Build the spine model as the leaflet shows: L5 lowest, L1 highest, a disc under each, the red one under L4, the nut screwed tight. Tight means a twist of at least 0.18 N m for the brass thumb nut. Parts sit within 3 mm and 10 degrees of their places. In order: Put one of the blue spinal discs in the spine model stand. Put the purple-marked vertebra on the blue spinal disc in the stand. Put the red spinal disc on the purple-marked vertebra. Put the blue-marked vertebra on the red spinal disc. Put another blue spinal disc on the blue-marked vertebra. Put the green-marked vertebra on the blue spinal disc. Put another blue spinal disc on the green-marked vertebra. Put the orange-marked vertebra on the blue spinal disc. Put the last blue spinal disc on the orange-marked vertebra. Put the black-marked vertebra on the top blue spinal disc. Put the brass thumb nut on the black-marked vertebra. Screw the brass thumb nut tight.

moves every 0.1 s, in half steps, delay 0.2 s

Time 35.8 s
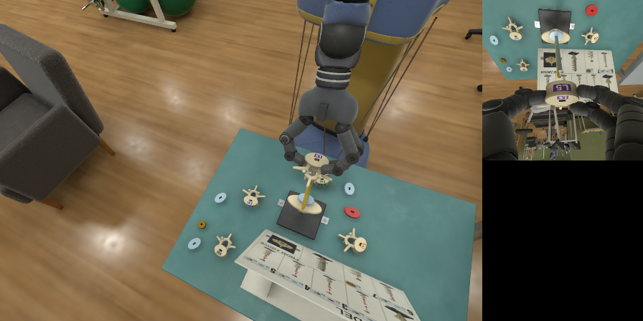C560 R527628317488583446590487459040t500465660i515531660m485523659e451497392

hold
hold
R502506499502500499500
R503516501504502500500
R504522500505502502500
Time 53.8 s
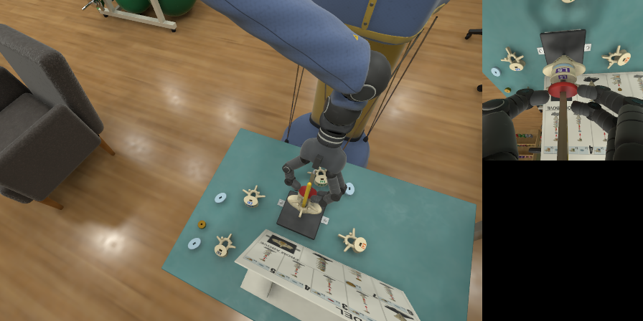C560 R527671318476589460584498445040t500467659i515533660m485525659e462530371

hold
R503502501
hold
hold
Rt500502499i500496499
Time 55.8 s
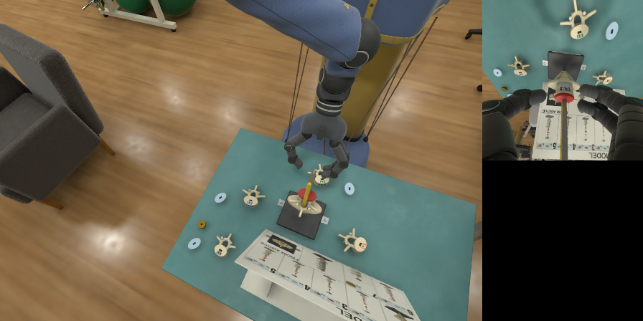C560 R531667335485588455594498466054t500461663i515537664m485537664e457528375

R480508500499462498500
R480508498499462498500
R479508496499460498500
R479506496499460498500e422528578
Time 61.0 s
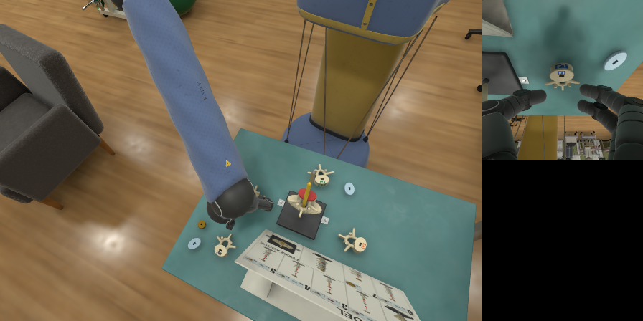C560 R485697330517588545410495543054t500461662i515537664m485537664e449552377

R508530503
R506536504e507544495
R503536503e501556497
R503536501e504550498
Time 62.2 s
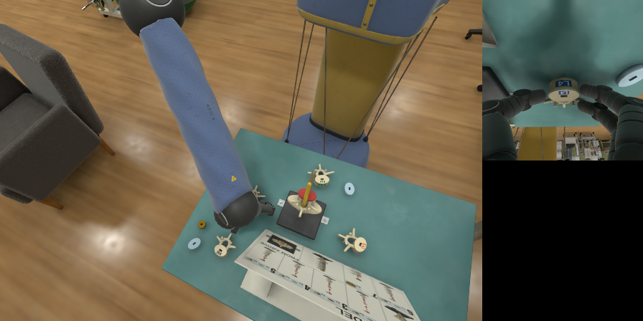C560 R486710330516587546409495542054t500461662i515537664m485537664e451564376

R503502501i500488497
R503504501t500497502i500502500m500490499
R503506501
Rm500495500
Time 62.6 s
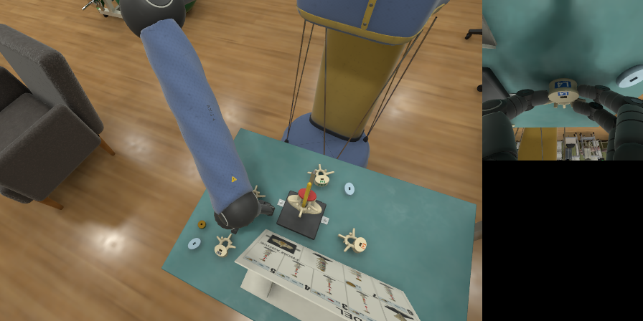C560 R486710330516587546409495542040t500467660i515532661m485527661e451565376

R503502501t500503498i500498499m500498499
Rt500508496i500494498m500496498
Rt500511495i500492497m500494497
hold
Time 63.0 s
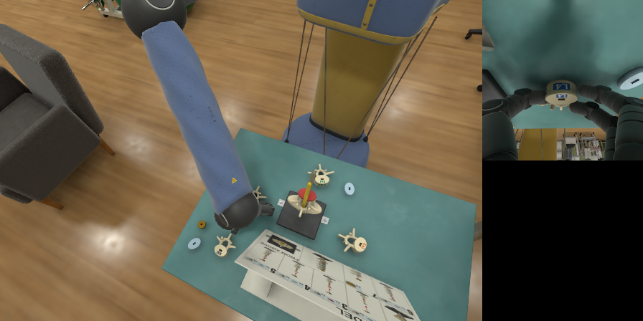C560 R486711330516587546409494542042t500464661i515533661m485523660e452565375

Rt500510496i500492497m500490496
R501490502t500507498i500494499m500492498
R503478501i500495498
R502458499t500506498
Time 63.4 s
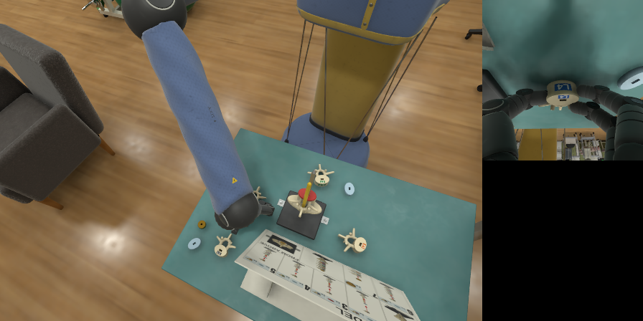C560 R486711330516587546409494542038t500467659i515531660m485523660e452565375

R503444501i500494498m500492497
R503446501
R503460501
R502478499t500507498m500491496
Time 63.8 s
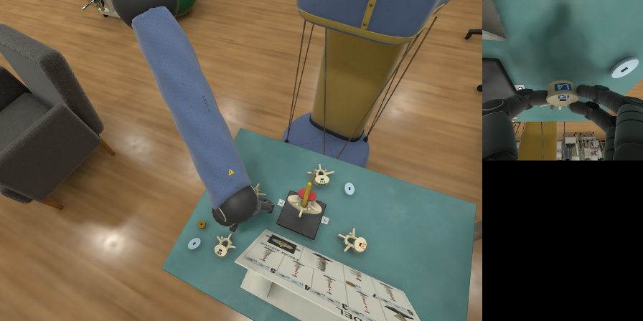C560 R486702330516588546409495542038t500466659i515531660m485523660e449560377

Rt500508497i500493497
R503498501t500509497m500490495
Ri500492497
R503494501m500489495
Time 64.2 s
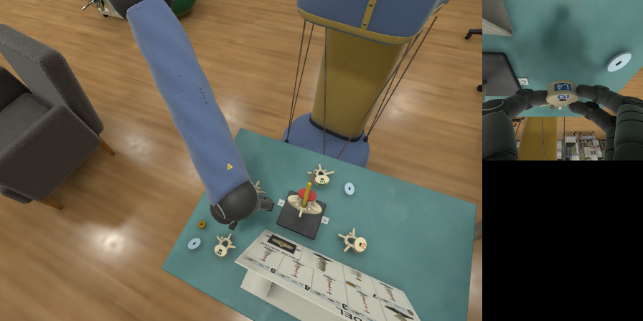C560 R486699330516587546409495542038t500466659i515531660m485522660e449556377

R503484501500502500500
R504470500500506500500
R506454499500516500500
R508444499500526500500
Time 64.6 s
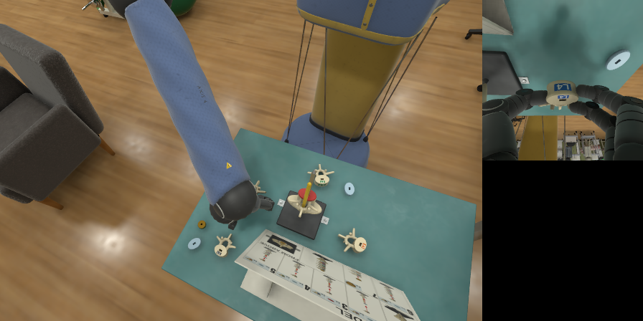C560 R486697330516587546410494543038t500466659i515530660m485522660e448555378

R509444501500532500500
R512448502502536499500
R513454499502538499500
R514458496502538499500
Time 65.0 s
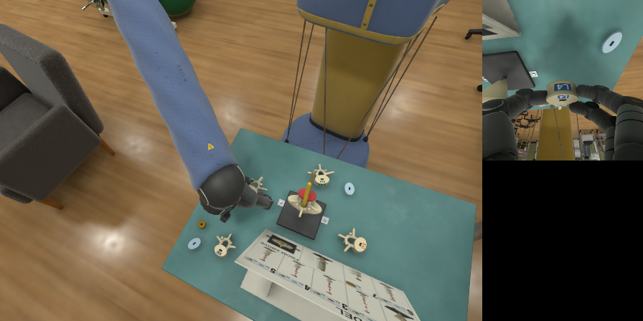C560 R488686330525588541420494560038t500466659i515530660m485522660e440551384

R514460498502538499500
R513460499502540499500
R513460501502540499500
R513460501502538499500
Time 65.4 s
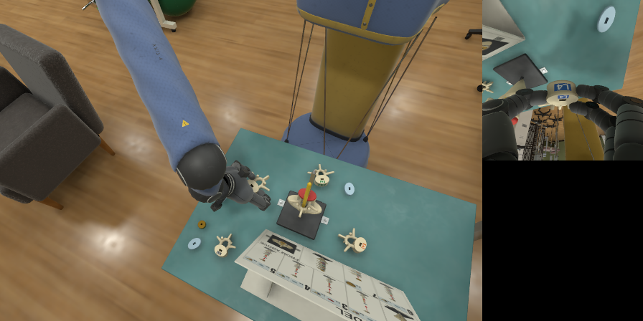C560 R490677329535587534440494580038t500466659i515530660m485522660e430552394

R513460499502536499500
R513462499501538497500t500509498i500492496m500489494
R513462499499538498500
R513462501500538500500
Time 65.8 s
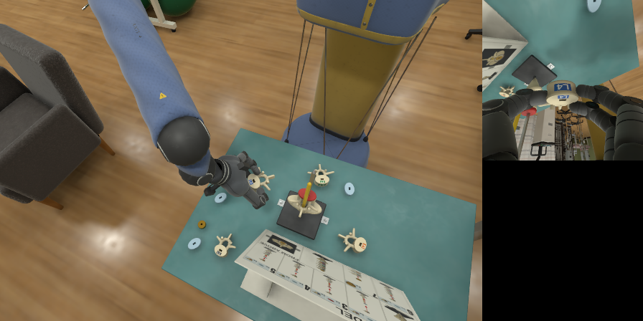C560 R493669329543587523465493593038t500466659i515530660m485522660e420554405

R515460500502538499500
R514460498501538497500e468510548
R513460499501538497500
R513460501500538500500
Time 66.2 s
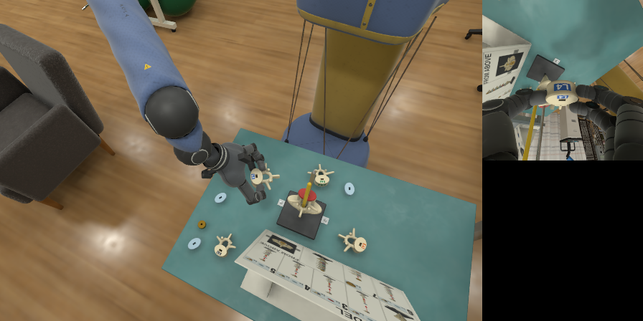C560 R495661328548587510493492599038t500466660i515530659m485522660e413557416

R515460500500538500500
R515462500501538497500
R517464499501538497500
R515464500500538500500
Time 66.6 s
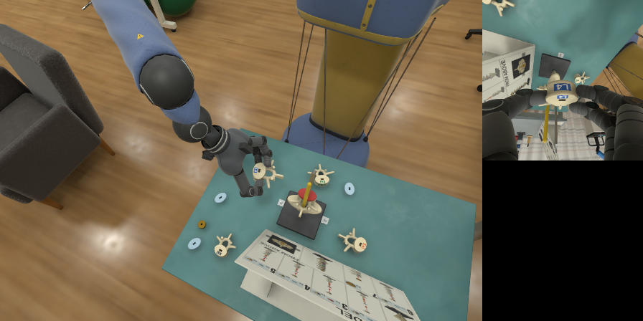C560 R498653328550587497521492597038t500466660i515530659m485522660e407558426

R517462499500538500500
R517462499501536497500
R519464498501536497500
R519464498499538498500i500493497m500488493e491498519
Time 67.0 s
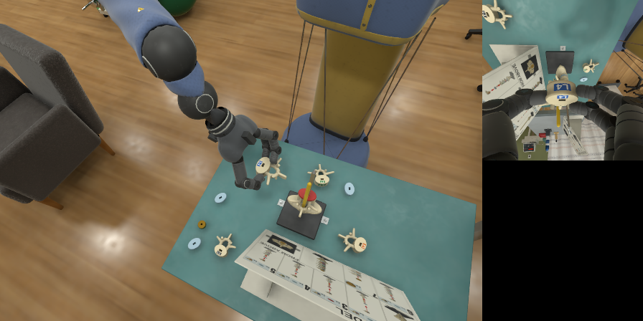C560 R501646327547586483548491587038t500466660i515530659m485522660e403560434

R520466500499538498500
R519464498499538498500
R521468498500538500500
R521466498500538500500i500492497m500495498
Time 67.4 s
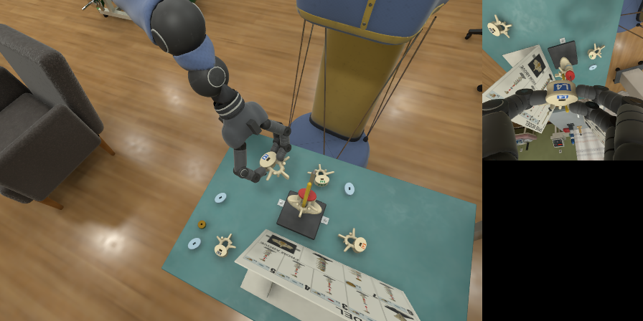C560 R504639327542586470570490570037t500466660i515530659m485520659e402559438

R523468497500538500500t500509498i500488496m500498501
R523468497500536500500
R525470498500536500500e510478476
R527472497500538500500t500510496i500487495e515472468
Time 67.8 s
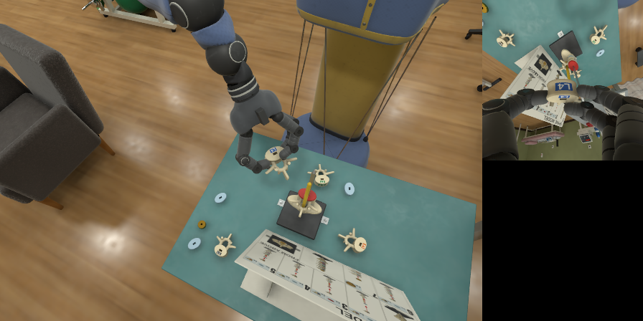C560 R507632326532586460587489548032t500468660i515531660m485513655e402558436

R526474495500538500500
R528476495500538500500
R531476496500538500500
R534482494500538500500
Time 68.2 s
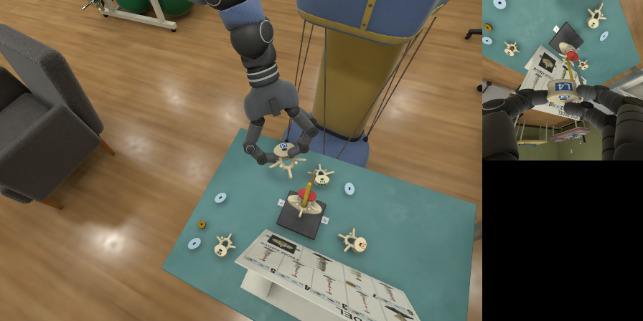C560 R512627325521585452597488521032t500468660i515531660m485513656e406552429

R540486492500538500500m500499501e548448428
R542492491500538500500e562414421
R543494488498538501500e574384423
R541498489500538500500e587382424
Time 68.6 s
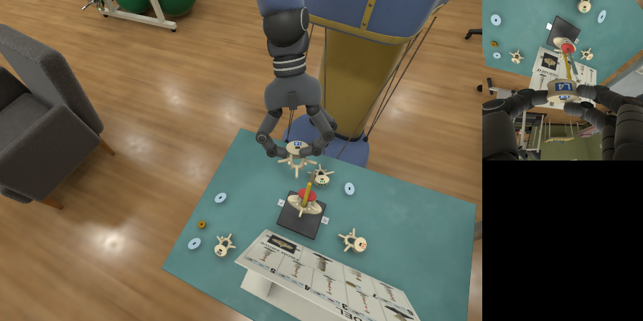C560 R519624323508585448599487493032t500468660i515531660m485513656e414544415

R537502484500536500500e591398429
R530510483500532500500e585422438
R516516482500520500500i500486494m500500502e559452460
R505516485500510500500e533476480
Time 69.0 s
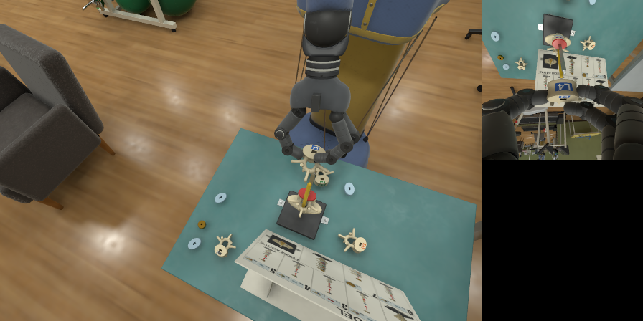C560 R526625320494585447594487467032t500468660i515531660m485513656e432520398

R499510494
R502500499
hold
R504498500501500502500
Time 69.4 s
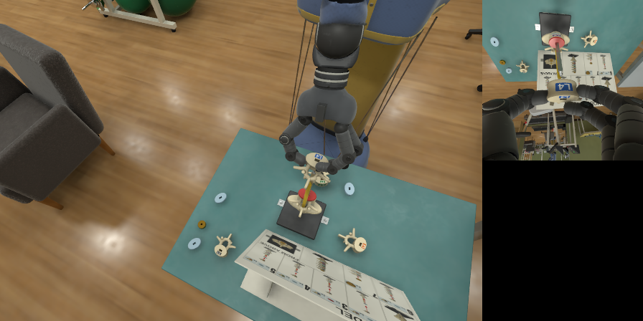C560 R527628317490585448591486460032t500468660i515531660m485513657e441512392

hold
hold
R503500501496500502500
R503502501493498503500i500486493m500501502
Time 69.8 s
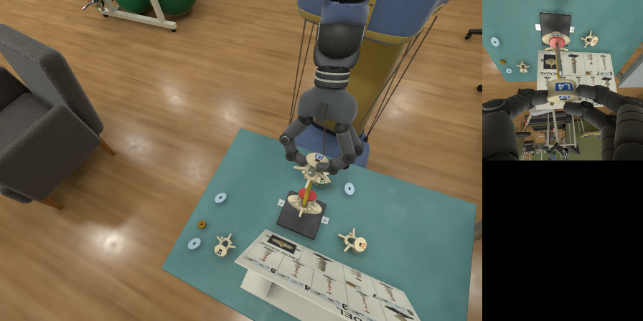C560 R527628317489585448591487460032t500468660i515531660m485513657e442512392

R503508501487496505500
R504514500481494506500
R504514500481494506500
R503514501487494505500
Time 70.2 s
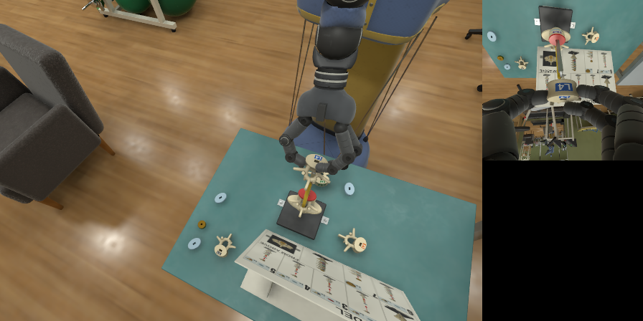C560 R527629317488581442592487463032t500468660i515531660m485513657e442513391

R502512499493498503500
R503512501496500502500
R504510500m500502503
R503508503
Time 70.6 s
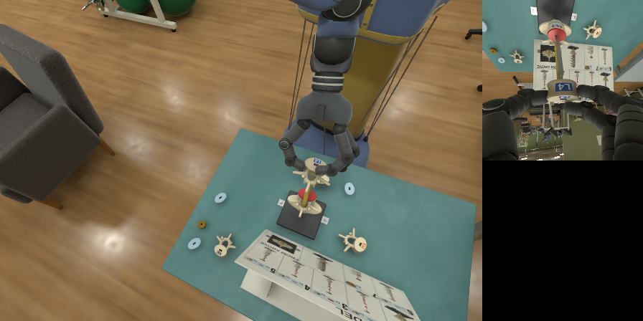C560 R527632317488575435593486467032t500468660i515531660m485513657e442517390

R503504501
hold
hold
hold
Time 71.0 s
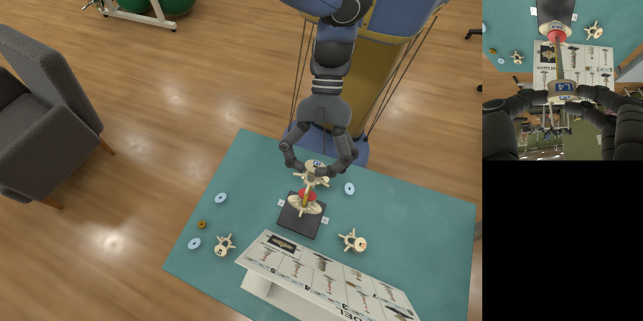C560 R527634317488575435593486467032t500468661i515531660m485513657e442519389

R504502500498500501500
R504504500496500502500
R503508501496500502500e499510498
R503510501496500502500e499510498
R504510500
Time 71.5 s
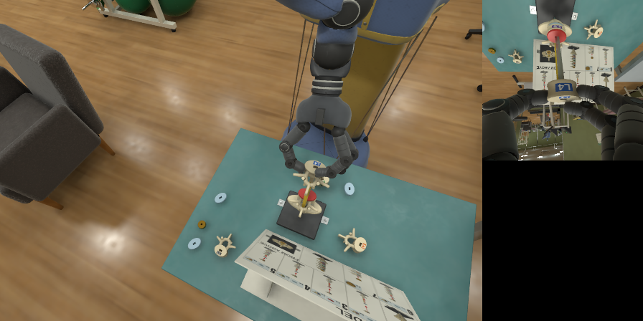C560 R527635317488574434593486467032t500468660i515531660m485513658e442520388

R503510501
hold
Rm500503503
hold
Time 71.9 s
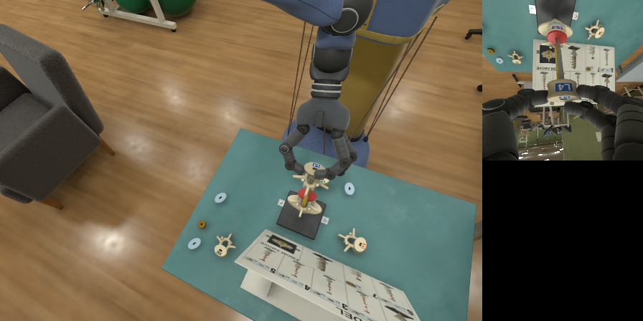C560 R527638317487573433594486467032t500468660i515531660m485513658e443521387

hold
R504506500
R504516500
R503532501
R503546501
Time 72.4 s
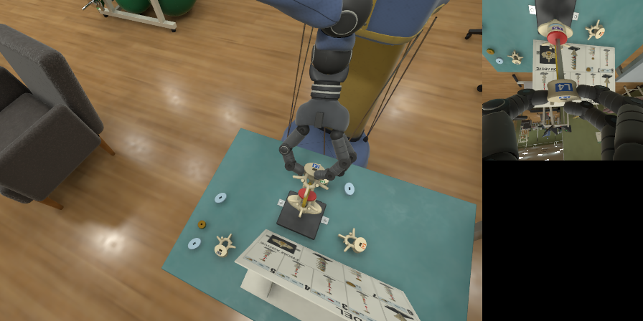C560 R527639317487573433594486467032t500468660i515531660m485513658e443522387

R503554501e494552492
R503556501e493550494
R503558501e488554498
R503560501e488558498
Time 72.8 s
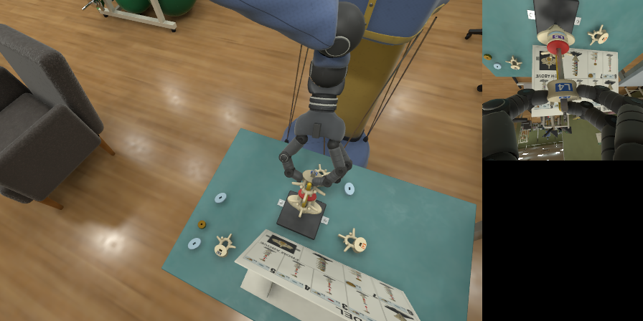C560 R527649317487573433593486467032t500468660i515531660m485513658e443530385

R503558501e489556500
R503556501e488554503
R503550501e489548505
R503542501e487544505
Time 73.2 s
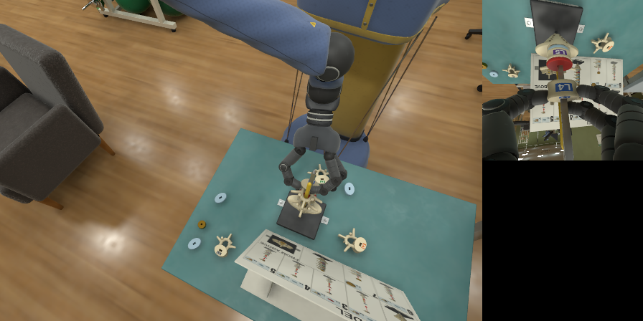C560 R527662317487573433593486467032t500468660i515531660m485513658e443541383

R503528503t500510496m500504504e490530507
R503518503e492518506
hold
hold
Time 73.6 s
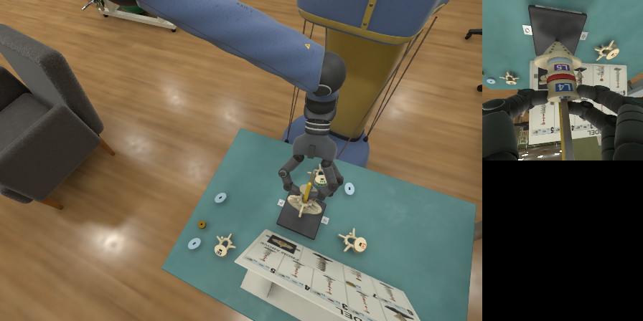C560 R527670317487573433593486467032t500468660i515531660m485513658e442549383

hold
R503504501t500505498i500492497m500502502
Rt500500501i500499500m500499500
Rt500498500i500501500m500502500
Rt500497500i500502500m500503500
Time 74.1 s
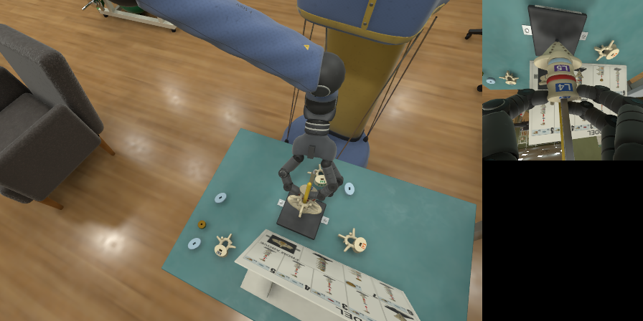C560 R527670317487573432593486467032t500468660i515532660m485513658e442550383

Rt500496500i500503503m500505501
R503500503t500494500i500508510m500514503
R508492508t500494504i500511516m500528509
R513482514i500507510m500530510
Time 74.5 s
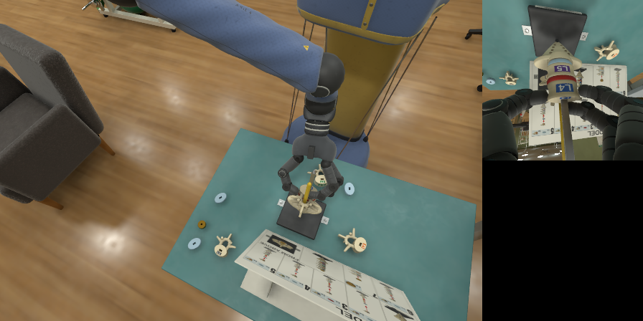C560 R527671317487573433593486467039t500464661i515535662m485515656e442550383

R516472522t500499502i500499500
R518466532i500495493m500503501
R526466550t500501500i500496493m500495500e528472479
R529472564502500499500i500497495m500494499e537466474
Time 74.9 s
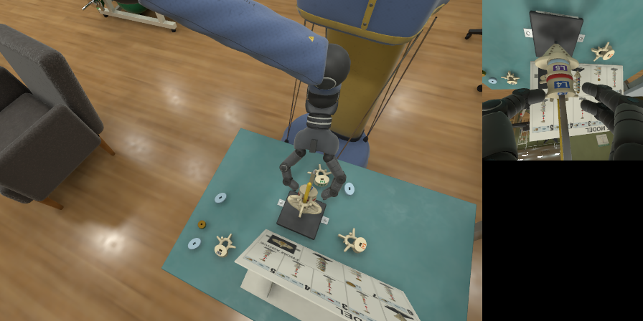C560 R529667320488573433594486468061t500459664i515542672m485544666e443548382

R504490557508494499500e487468514
R474504541514486498500e420486569
R452514529516482497500e383510604
R443518514518480497500
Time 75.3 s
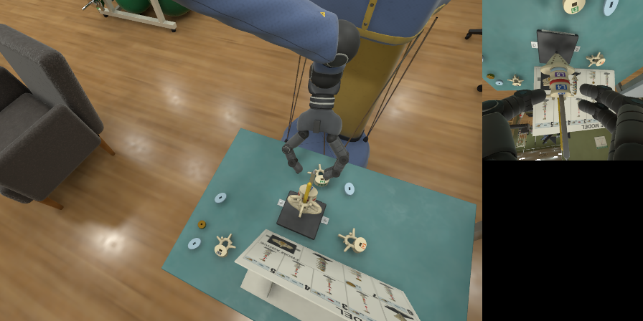C560 R531663332490575435594486470056t500460664i515538666m485539665e446541380

R437520501520478496500
R430524495521476498500
R420526495523472497500e421508605
R416530496525472498500
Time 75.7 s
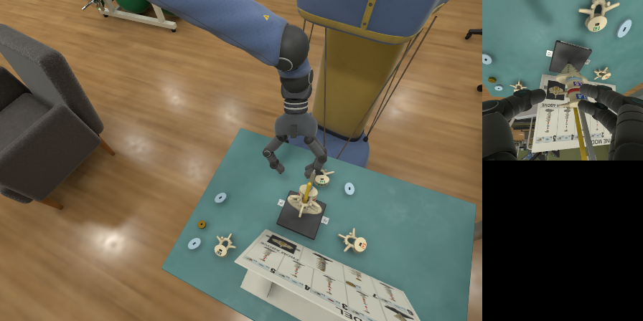C560 R518668334500583445598488482056t500460664i515538666m485538665e425543400

R413528495524472501500
R413530494525472502500
R413530495524472505500e487486525
R416530496523472508500
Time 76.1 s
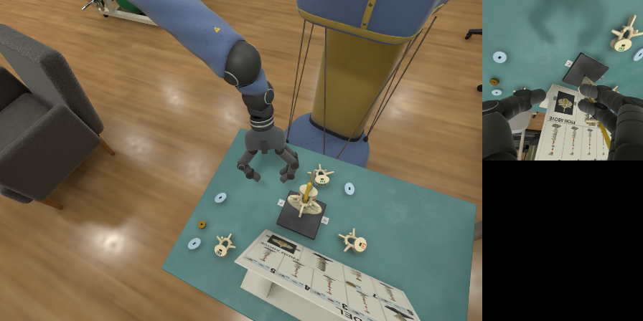C560 R500675334509592461600491501056t500460664i515538666m485538665e413543418

R417528494523472508500
R418528496524472510500
R418528496523472512500e515502474
R422534496521472513500
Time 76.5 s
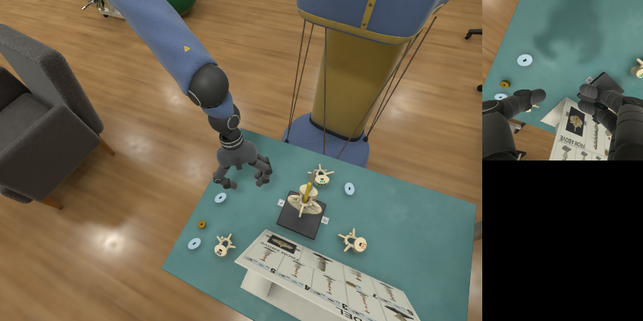C560 R481682333511597479598494521056t500460664i515538666m485538665e411540420

R424540495519472514500
R433548496516476513500e518534466
R449558498514482512500e512558473
R470554500508490509500
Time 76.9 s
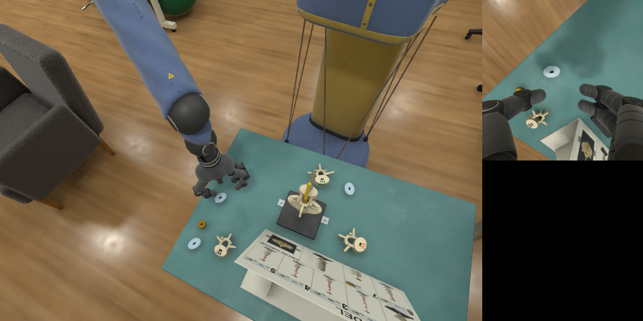C560 R464690332505600495591498540056t500460664i515538666m485538665e415540415

R489536500502496506500
R500516500
R503506503
hold
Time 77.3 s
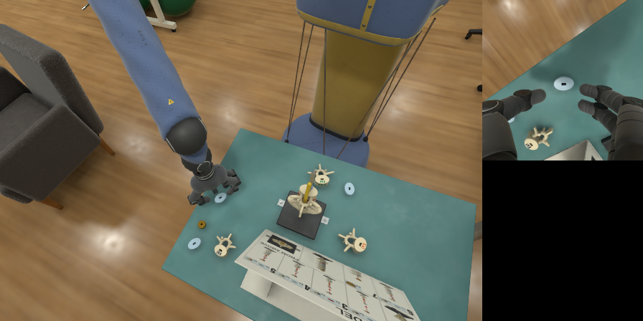C560 R457701332501600501589499546056t500460664i515538666m485538665e417549410

hold
R504508498t500501499i500499497m500498497
R504518498t500504495i500498497
R504530498501498502500t500504499i500497499m500497499
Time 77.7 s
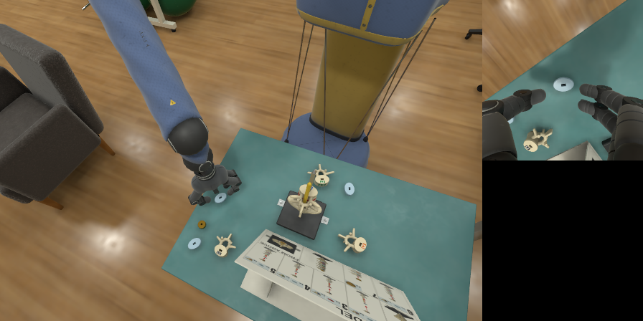C560 R458701332500600500589500546055t500460664i515538666m485538665e417550410

R503536497t500501499i500498497m500498497
R504538500t500502500i500499500m500499500
R503534501t500505499i500496498m500495498
R502524499498500501500t500500497i500500498m500500498e495546509
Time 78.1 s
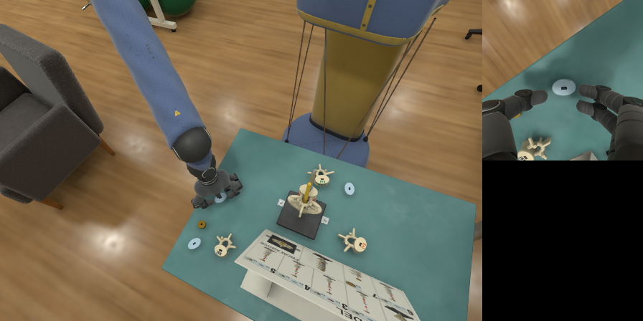C560 R458709331500600501588500547049t500463662i515534662m485535662e418555408

R503516501t500501499i500498498m500498498e490546517
R503508501t500498498i500502499m500502499
hold
Rt500498500
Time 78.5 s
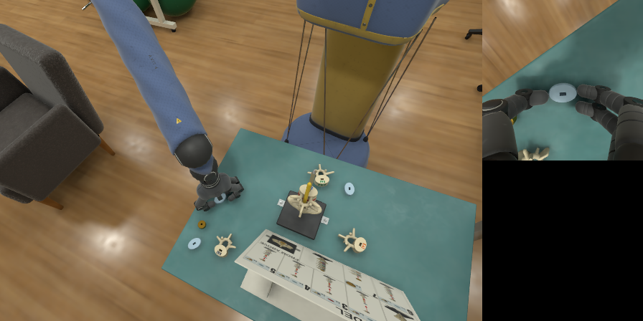C560 R458714331500600500588500547045t500466659i515533660m485533660e418562409

Ri500502501m500502501
Ri500503501m500502501
R501500502
R501502502m500503501
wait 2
